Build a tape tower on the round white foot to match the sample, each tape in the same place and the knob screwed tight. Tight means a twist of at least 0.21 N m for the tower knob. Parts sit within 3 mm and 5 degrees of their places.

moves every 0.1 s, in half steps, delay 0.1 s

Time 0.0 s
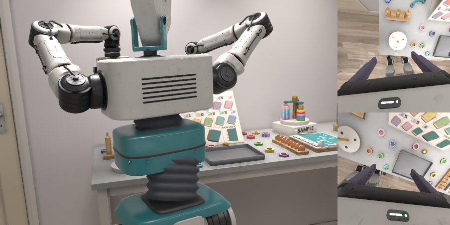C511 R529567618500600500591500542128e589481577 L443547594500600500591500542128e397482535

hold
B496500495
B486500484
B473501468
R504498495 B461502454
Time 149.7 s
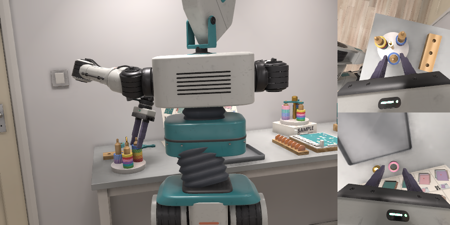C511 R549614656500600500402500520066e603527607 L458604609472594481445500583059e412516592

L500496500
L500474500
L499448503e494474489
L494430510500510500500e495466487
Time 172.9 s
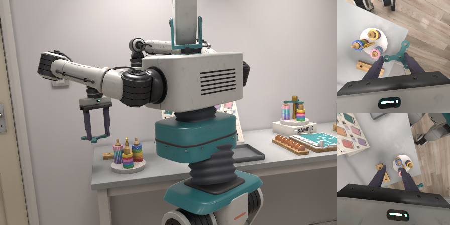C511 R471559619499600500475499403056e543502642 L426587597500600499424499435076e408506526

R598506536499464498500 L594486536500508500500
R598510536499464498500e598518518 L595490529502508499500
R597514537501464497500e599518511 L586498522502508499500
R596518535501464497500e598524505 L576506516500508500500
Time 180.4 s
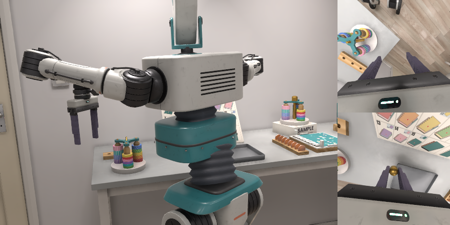C511 R520591636500600500593500537030e594521643 L409588574500600500454500411092e400506501

R406476455501464502500 L469530476498488501500
R406480455501464502500 L489516492
R406484455499466503500 L497506499
R406486455498466501500 L500502500501500502500
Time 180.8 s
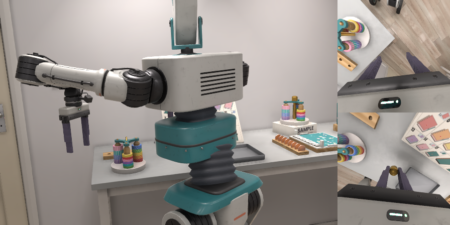C511 R499587626500600500580500561030e571518648 L405592570500600499459499409092e399508498

R406488455498466501500 L500500500
R406490455499466503500e397484489
R406492455501464502500e398488482
R404492456501464502500e398494474
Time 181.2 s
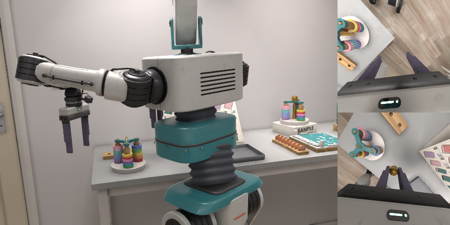C511 R478584616501600500560500580030e547516646 L405592570499600500459499409092e399508498

R403496454499466503500
R406498455499466503500
R413504460501470502500
R426510467502474504500
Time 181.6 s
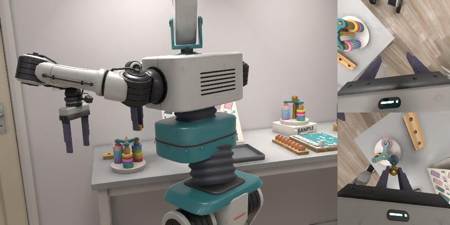C511 R460584607501600499541500591030e530516640 L405592570499600500459499409092e399508498

R448512478502484504500
R471512488 L500500500
R486510496
R493508499
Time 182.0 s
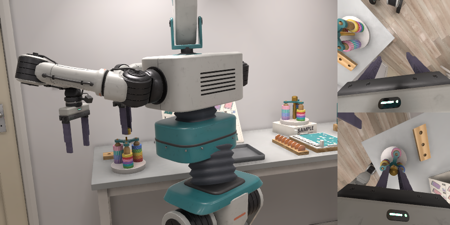C511 R450587602500600500532500595030e519518633 L405592570500600500459499409092e399508498

hold
R500502500
hold
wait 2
R500504500
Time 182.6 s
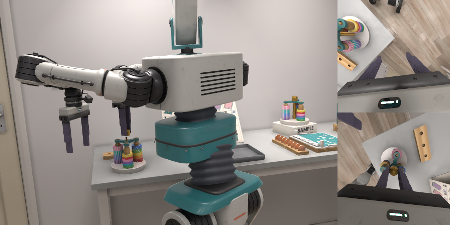C511 R450587602500600500532500595030e518518633 L405592570500600500459499409092e399508498

R498508501
R498510501
R498508501
R500506500
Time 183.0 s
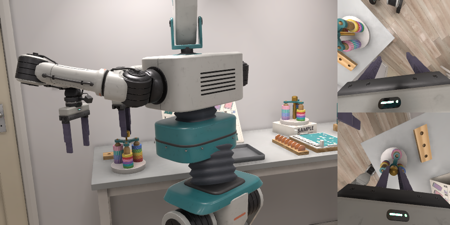C511 R449589602500600500532500595030e518519633 L405592570500600500459499409092e399508498

R500504500
hold
hold
hold
R500504500
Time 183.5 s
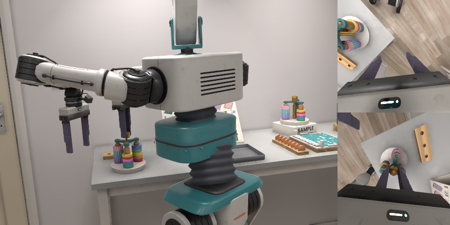C511 R449590602500600500532500595030e518519633 L405592570500600500459499409092e399508498

R500508500
R500510500
R500510500500502500500
R500506500500516500500
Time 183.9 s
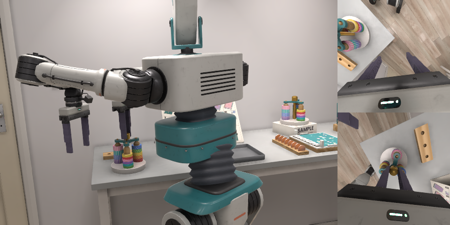C511 R449591602500600500532500595030e518520633 L405592570500600500459499409092e399508498

R502502499499534498500
R502500499497566499500
R502500499499594498500
R502500499500604500500
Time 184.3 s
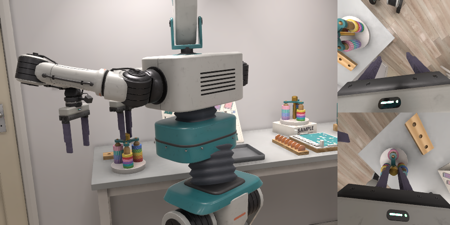C511 R449592602500600500572500569030e518520633 L405592570500600500459499409092e399508498

R502500499498606501500
R502500499499608498500e499490498
R502500499500608500500
R501500497500608500500
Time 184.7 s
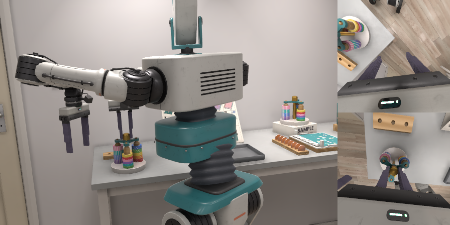C511 R449592602500600500600500495030e518519633 L405592570500600500459499409092e399508498

R499500498499608498500
R499500498500606500500
R499498498500602500500
R499498498498578501500
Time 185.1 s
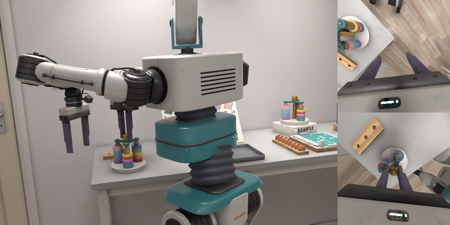C511 R450592602500600500573500432030e518518633 L405592570500600500459499409092e399508498

R499498498498548501500
R499498498500524500500
hold
hold
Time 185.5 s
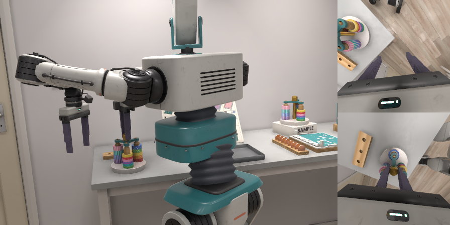C511 R450592602500600500547500412030e518517633 L405592570500600500459499409092e399508498

R499500498500498500514
R499500498498498501513
hold
R499500498500500500500
hold
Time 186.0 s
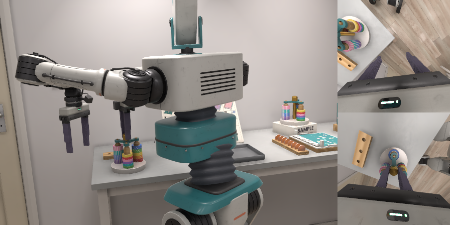C511 R450592602499600500548500412041e518517633 L405592570500600500459499409092e399508498

R499500503
R501500502499498498500
R501500502499484498500
R500498500500466500500
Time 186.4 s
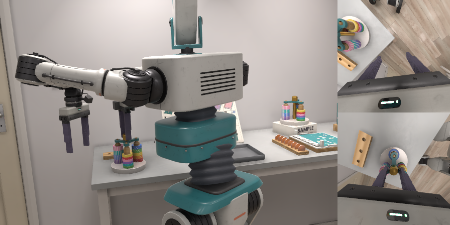C511 R449592602500600500549500413043e518517633 L405592570500600500459499409092e399508498

R500498500501436502500
R500500500500410500500
R500500500500398500500
R500500500500396500500
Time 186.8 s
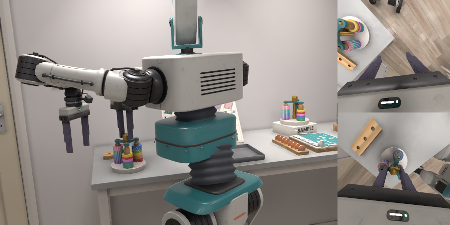C511 R449592602500600500587500451043e518519633 L405592570500600500459499409092e399508498

R501500502500396500500
R500500500500398500500e503498501
R500500500500398500500
R500500500500396500500
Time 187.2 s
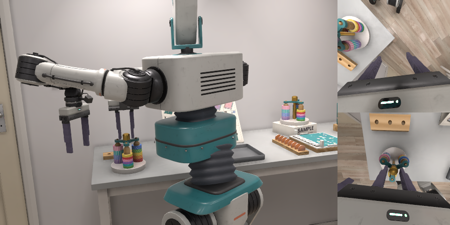C511 R450592602500600500598500517043e518519633 L405592570500600500459499409092e399508498

R500500500500396500500
R500500500500396500500
R500500500500396500500
R500500500500398500500
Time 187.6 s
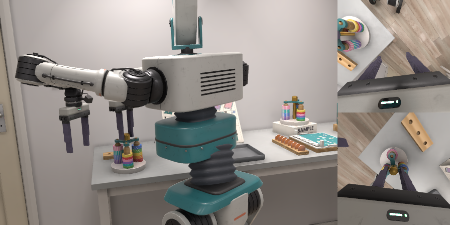C511 R450592602500600500548500588043e518521633 L405592570500600500459499409092e399509498

R500500500500398500500
R500500500501404502500
R500500500501440502500
R500500500500478500500
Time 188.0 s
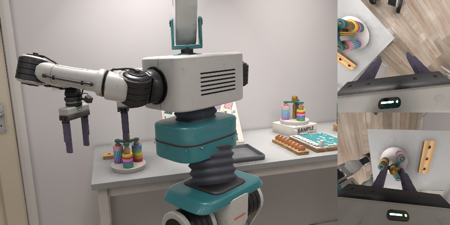C511 R450592602500600500479500598043e518521633 L405592570500600500459499409092e399509498

hold
R500500500500502500475
hold
hold
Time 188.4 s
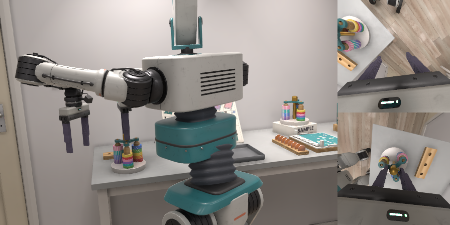C511 R450592602500600500475500597043e518522633 L405592570500600500459499409092e399509498

hold
hold
hold
R500500500500502500500
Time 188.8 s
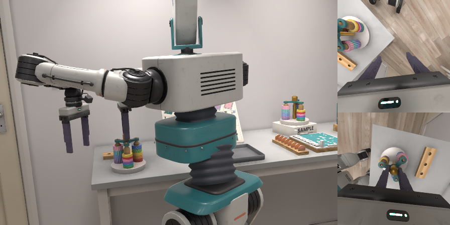C511 R450592602500600500475500597031e518521633 L405592570500600500459499409092e399509498

R500502500500514500500
R500502500500534500500
R500502500500566500500
R500502500499594498500
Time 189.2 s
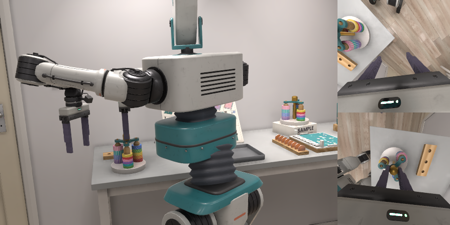C511 R450592602500600500494500600031e518521633 L405592570500600500459499409092e399509498

R500502500499604498500e499490498
R500502500500606500500
R500502500500608500500
R500502500499608498500
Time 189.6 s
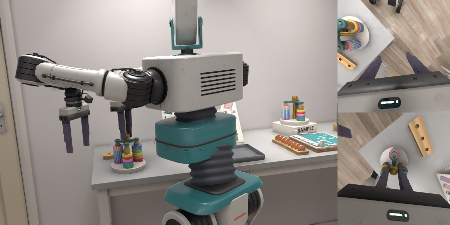C511 R450592602500600500567500574031e518520633 L405592570500600500459499409092e399509497

R501502502500608500500
R501502502500608500500
R501502502499608498500
R501502502500608500500
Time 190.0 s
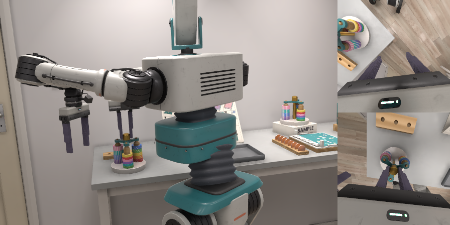C511 R449592602500600500599500512031e518519633 L405592570500600500459500409092e399509497

R501502502500608500500
R501502502499608498500
R501502502499608498500
R501502502499608498500
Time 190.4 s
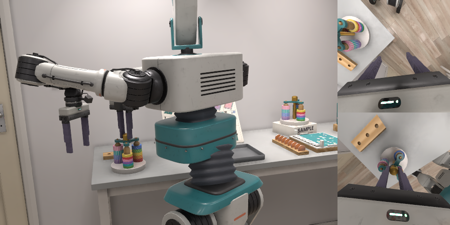C511 R449592602500600500570500428031e518518633 L405592570500600500459500409092e399509497

R501502502499608498500e499490498
R503502501499606498500
R503502501499606498500
R503502501499608498500
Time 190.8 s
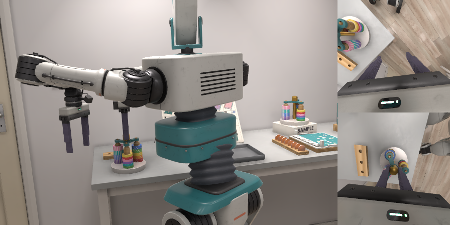C511 R449592602500600500496500400031e518516632 L405592570500600500459500409092e399508498

R502502499499608498500
R502502499497608499500
R502502499497608499500
R502502499499608498500e501486497
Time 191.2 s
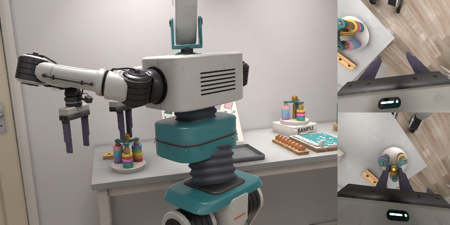C511 R449592602500600500424500435031e518514632 L405592570500600500459499409092e399508498

R502502499500608500500
R502500499500608500500
R500500500499606498500
R500500500499606498500
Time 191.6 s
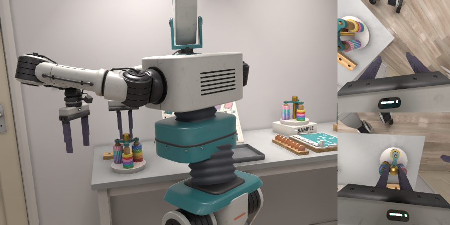C511 R449592602500600500401500511031e518511631 L405592570500600500459499409092e399508498

R500500500500608500500
R500500500499600498500
R500500500499562498500
R500500500500522500500
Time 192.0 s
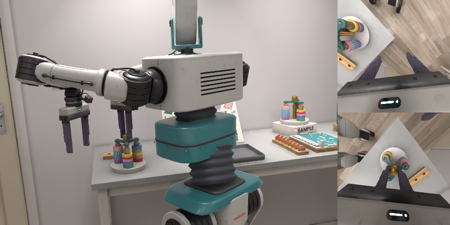C511 R450592602500600500435500576031e518509631 L405592570500600500459499409092e399508498

hold
hold
R500500500500500500514
R500500500500500500512
hold
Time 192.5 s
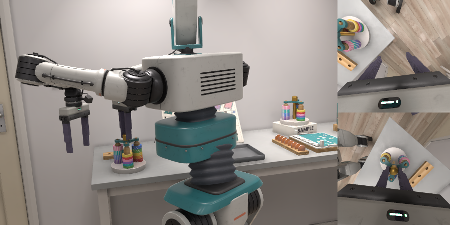C511 R450592602500600500438500578031e518509631 L405592570500600500459499409092e399508498

hold
R500500500500498500500
R500500500500484500500
R500500500500466500500
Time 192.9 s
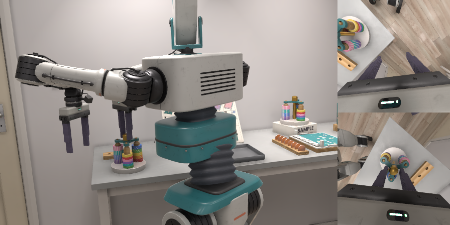C511 R450592602500600500436500577043e518509631 L405592570500600500459499409092e399508498

R500500500500434500500
R500500500500406500500
R500500500500396500500
R500500500500394500500
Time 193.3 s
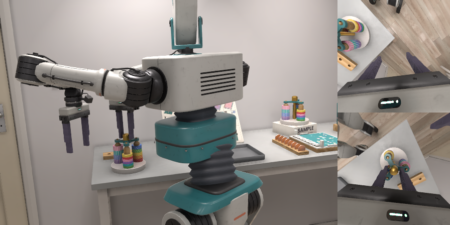C511 R450592602500600500405500532043e518512631 L405592570500600500459499409092e399508498

R500500500500392500500
R498500501501392502500
R500500500499392503500
R502502499500392500500
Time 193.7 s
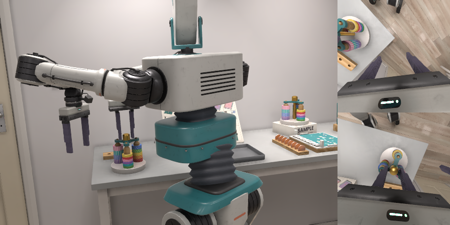C511 R449592602500600500408500462043e518514632 L405592570500600500459499409092e399508498

R500500500500394500500
R497498499500394500500e500502500
R500500500500392500500
R500502500500392500500
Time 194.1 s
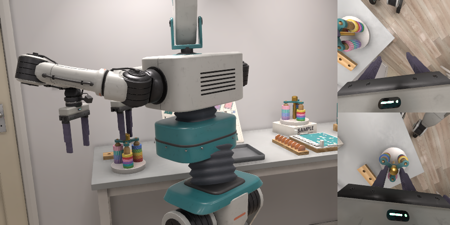C511 R449592602500600500474500403043e518516632 L405592570500600500459499409092e399508498

R500502500500392500500
R500500500499392503500
R500498500499394503500
R500500500500394500500
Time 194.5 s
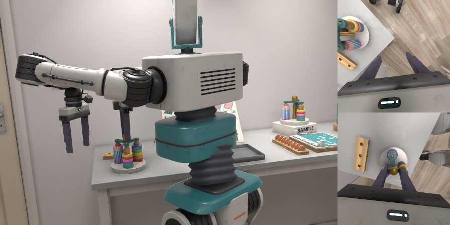C511 R450592602499600499553500415043e518518633 L405592570500600500459499409092e399508498

R500500500500392500500
R500500500500392500500
R501500502501394502500
R500500500501394502500
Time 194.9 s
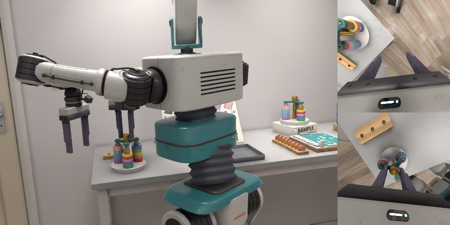C511 R450592602500600500598500481043e518520633 L405592570500600500459499409092e399508498

R500500500500392500500
R500500500500392500500
R500500500500392500500
R500500500500392500500
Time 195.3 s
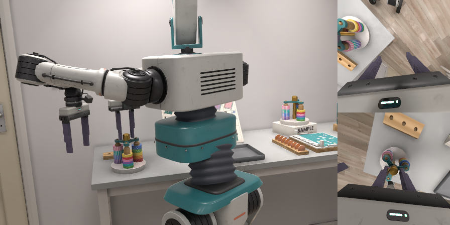C511 R450592602500600499581501558043e518521633 L405592570500600500459499409092e399508498

R500500500500392500500e496496497
R500500500501394502500
R500500500501394502500
R500502500500400500500
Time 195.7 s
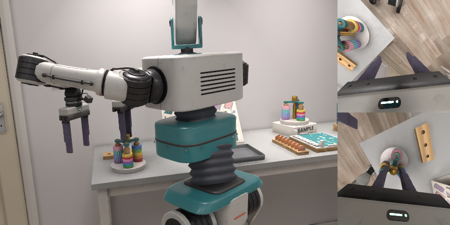C511 R449592602500600499513501599043e518521633 L405592570500600500459499409092e399508498

R500500500500438500500
R500500500500478500500
hold
R500500500500500500475
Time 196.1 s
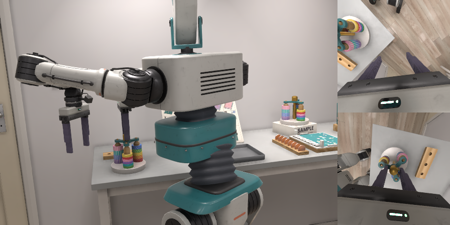C511 R450592602500600499475501597043e518521633 L405592570500600500459499409092e399508498

hold
hold
hold
hold
hold
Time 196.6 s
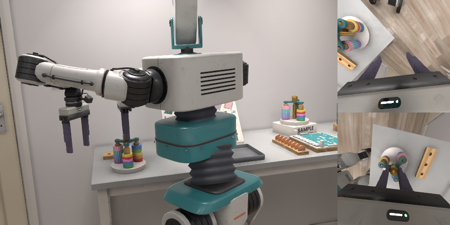C511 R450592602500600499475501597030e518521633 L405592570500600500459499409092e399508498

R500500500500504500500
R500502500500516500500
R500502500500534500500
R500502500500566500500
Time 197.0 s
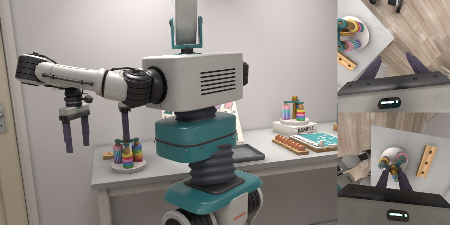C511 R450592602500600499488501599030e518521633 L405592570500600500459499409092e399508498

R500502500500594500500
R500502500502604499500
R500502500501606497500
R500502500499608498500
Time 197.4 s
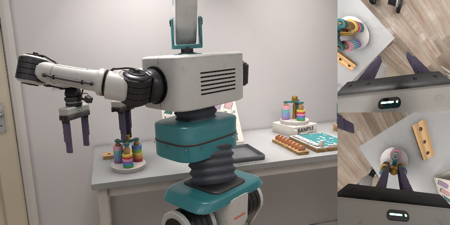C511 R450592602500600499559501581030e518521633 L405592570500600500459499409092e399508498

R501502502500608500500
R501502502502608499500
R501502502499608498500e499488498
R501502502499608498500
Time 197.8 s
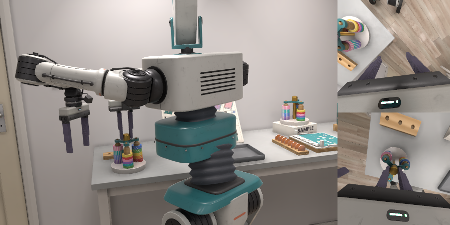C511 R449592602499600499599501512030e518519633 L405592570500600500459499409092e399508498

R501502502501608497500
R501502502499608498500
R501502502499608498500
R501502502499608498500
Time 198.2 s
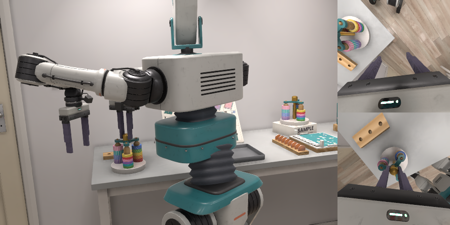C511 R449592602499600500577501436030e518518633 L405592570500600500459500409092e399508498

R501502502498608496500
R503502501498608496500
R503502501497606499500
R503502501497606499500
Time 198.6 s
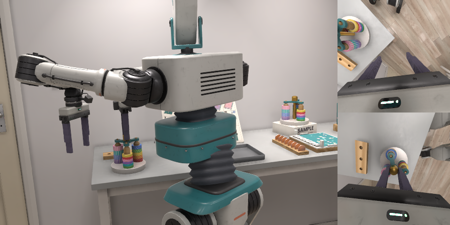C511 R449592602499600501506501400030e518517633 L405592570500600500459500409092e399508498

R503502501497608499500
R502502499497608499500
R502502499497608499500e498486496
R502500499497608499500
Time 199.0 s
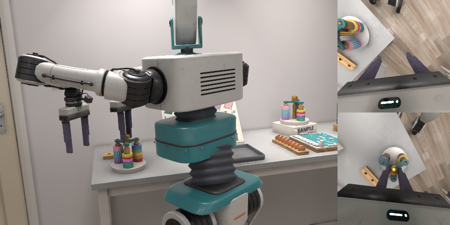C511 R449592602500600501431500428030e518515632 L405592570500600500459499409092e399508498

R502500499497608499500
R502500499498608501500
R502500499498608501500
R500500500498606501500
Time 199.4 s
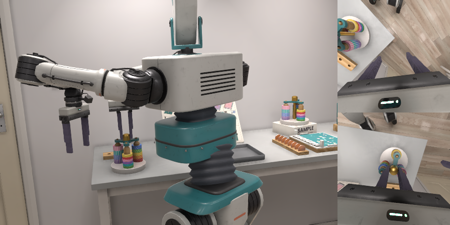C511 R449592602500600500400500501030e518512632 L405592570500600500459499409092e399508498

R500500500500606500500
R500500500500608500500
R500500500500600500500
R500500500500562500500
